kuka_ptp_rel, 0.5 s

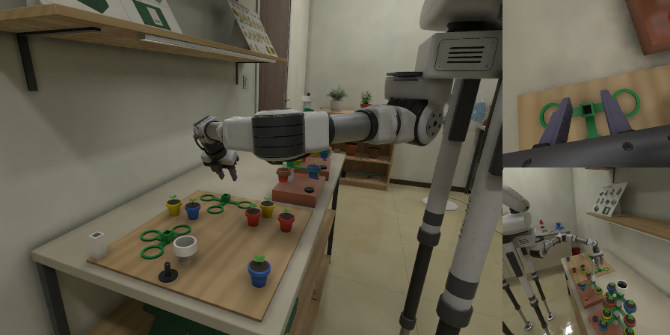R joints -54 90 97 97 63 61 55, 765 -74 106, 0 -56 -83, -100 -1 1, 40. Torso joints 644. Base. Camera 329 758 434, 37 -88 -30, -92 -39 1

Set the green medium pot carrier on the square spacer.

PTP_REL {A1 0.24, A2 -0.68, A3 0.26, A4 -1.51, A5 0.02, A6 0.36, A7 1.31}
